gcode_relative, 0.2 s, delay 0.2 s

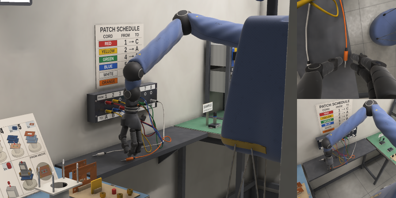R 666 80 870, 6 0 -100, -97 25 -6, 22, tips 0 -23 177, 15 21 178, -15 21 178. Base. Camera -635 1636 1481, 60 -78 -18, -79 -61 0

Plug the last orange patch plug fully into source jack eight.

G91 G1 X0.4 Y-1.3 Z-8.4 A-0.3 B0.5 C0.1 S21.5
